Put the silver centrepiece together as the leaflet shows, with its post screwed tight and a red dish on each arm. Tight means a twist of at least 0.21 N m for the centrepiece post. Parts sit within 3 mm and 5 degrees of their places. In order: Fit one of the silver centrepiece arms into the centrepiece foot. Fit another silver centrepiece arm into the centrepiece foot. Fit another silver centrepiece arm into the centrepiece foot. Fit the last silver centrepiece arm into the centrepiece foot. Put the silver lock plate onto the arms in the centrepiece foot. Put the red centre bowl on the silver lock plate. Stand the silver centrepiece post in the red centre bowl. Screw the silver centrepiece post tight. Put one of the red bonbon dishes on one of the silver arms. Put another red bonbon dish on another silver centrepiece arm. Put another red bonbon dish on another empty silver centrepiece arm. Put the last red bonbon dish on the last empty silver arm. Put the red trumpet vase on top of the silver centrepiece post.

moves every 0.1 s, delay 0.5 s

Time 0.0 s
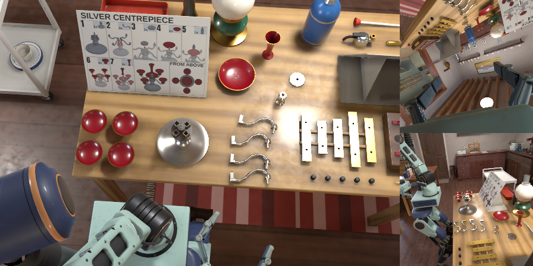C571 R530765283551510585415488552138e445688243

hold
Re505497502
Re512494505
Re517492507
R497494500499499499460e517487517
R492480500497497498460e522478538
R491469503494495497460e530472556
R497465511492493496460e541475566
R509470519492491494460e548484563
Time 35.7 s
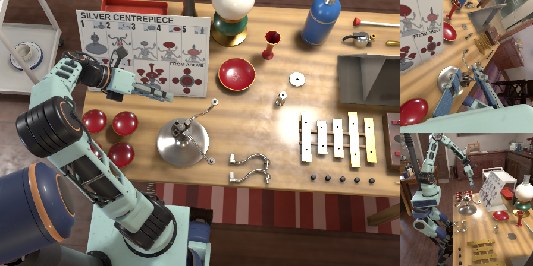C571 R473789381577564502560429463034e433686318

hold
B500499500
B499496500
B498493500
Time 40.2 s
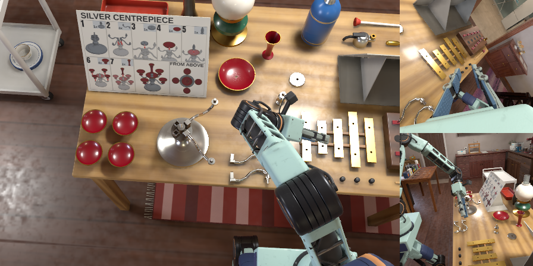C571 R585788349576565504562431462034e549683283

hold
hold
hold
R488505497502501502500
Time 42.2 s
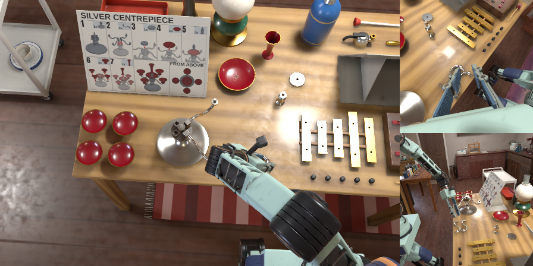C571 R548811336548584525572479434034e546684272

hold
hold
hold
hold
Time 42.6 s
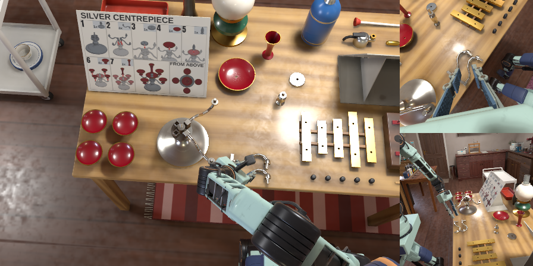C571 R536820332539586534570496429034e538688268

R506510501
R513520502500499500500
R514526504
R512528505500499500500
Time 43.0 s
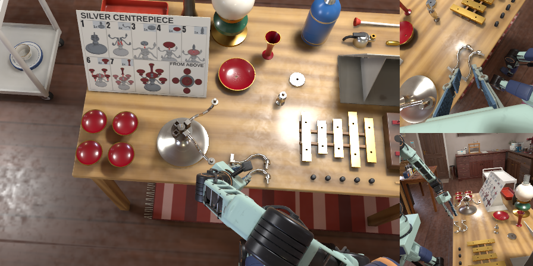C571 R534823331537586535570499429034e536689267

R509527506
R507523505500499500500
R504518504
R503515503
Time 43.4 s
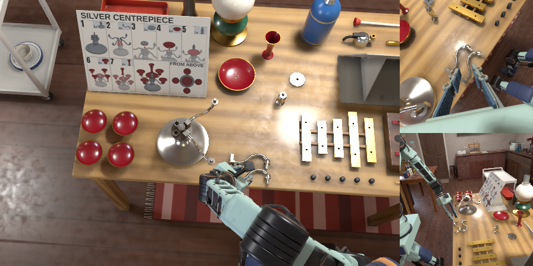C571 R537827332536586535571499429034e534691268

R502509502
hold
R502504500499500500490
R502504500499500500490
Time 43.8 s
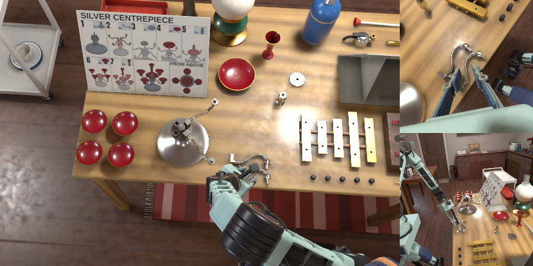C571 R541838334537586536571499430034e525699271

R502504500499500499490
R503504499499500499478
R503504499
hold
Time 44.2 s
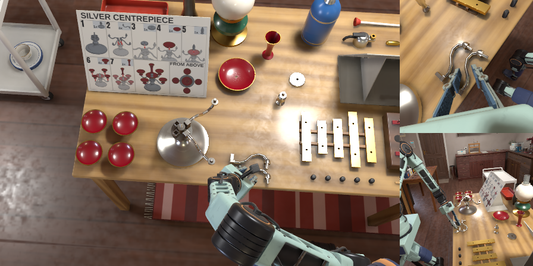C571 R541841335536586536571500430034e522702272

hold
hold
hold
hold
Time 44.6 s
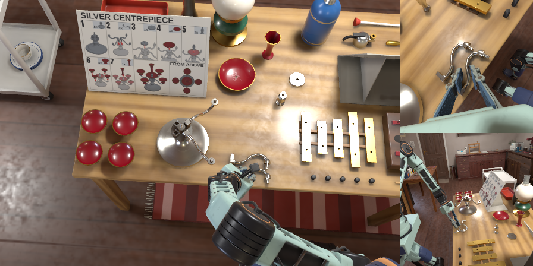C571 R541841335535586536572500430019e522702272

R499490499498497496500
R496476499497493492500
R492465501496491489500
R492463500495490488500
R492463501494489487500
R493464501494488486500
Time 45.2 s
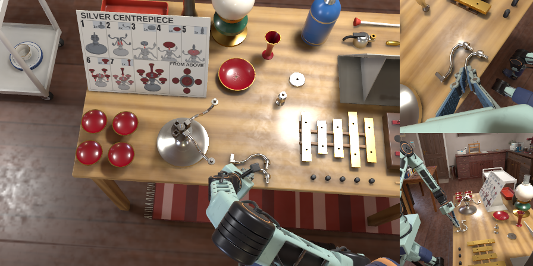C571 R541841335535586536572500430006e522702272

R493465501494488486500
R492467501494488486500
R492469503494489486500
R490470504494489486500
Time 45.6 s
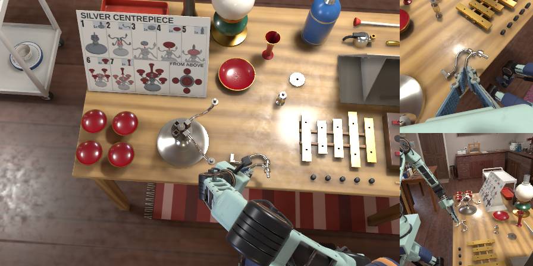C571 R539829335543583536579485440006e530695271

R489472505494488486500
R488473506494488486500
R486476508494488487500
R485479510494489487500
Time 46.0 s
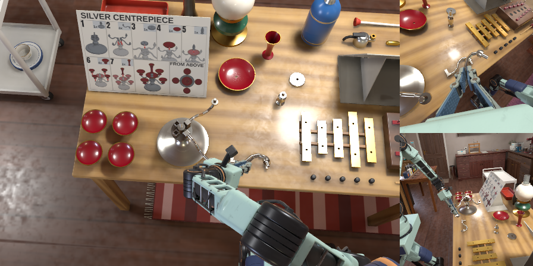C571 R536814335552577538583465458006e535690270

R483481511494489486500
R481484513494488487500
R481488515494488487500
R480491516494488487500
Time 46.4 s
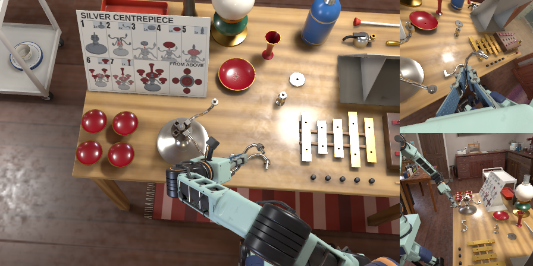C571 R531801337559569542580445477006e535690269

R478494517494488487500
R479495517494488487500
R479496518493488487500
R478497518493488487500
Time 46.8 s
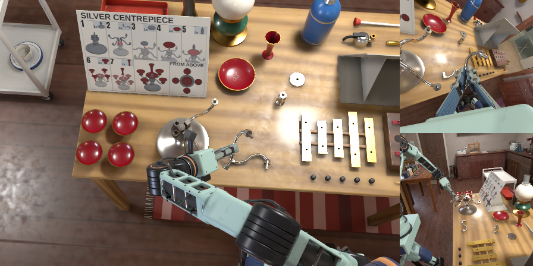C571 R523793342564561547570429497006e532693270

R478498518494488488500
R477499518494488487500
R478500518493488487500
R477500519493487488500
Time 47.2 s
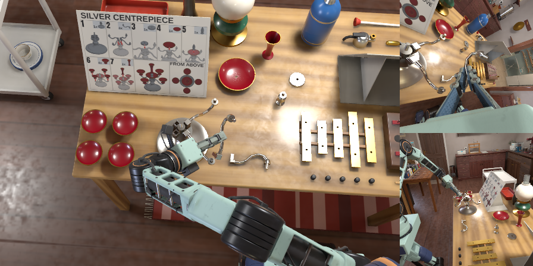C571 R514790349566553553554417515006e525699273

R477500519493487488500
R476501519493488488500
R475503520494488488500
R474503521494487488500
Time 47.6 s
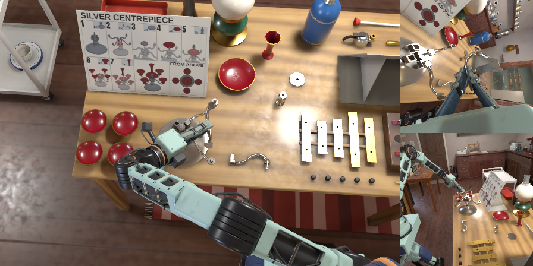C571 R505789357566546560533411532006e519707277

R474505522493487488500
R473507522493487488500
R473510522493487488500
R473514520493487489500
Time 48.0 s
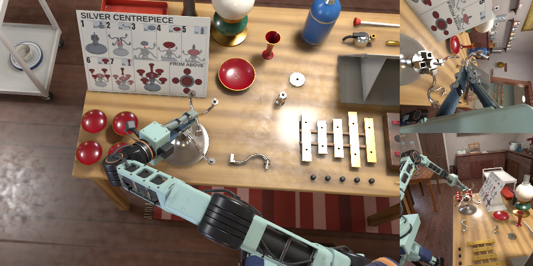C571 R494790365562541567509412546006e515715280

R480521515494488490500
R487526508495490492500
R494528502496491493500
R499526499497492494500
